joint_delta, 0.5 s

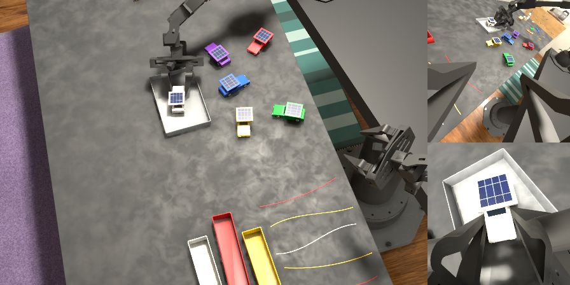R joints 11 49 66 51 50 93, 643 -238 841, 27 65 -71, 93 -37 1, 34. L joints 28 -16 133 74 32 98, 349 198 1028, 37 -78 -51, -85 -50 15, 66. Camera 852 690 2202, -15 -47 -87, -92 38 -5

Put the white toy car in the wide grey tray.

R499505498503500499495
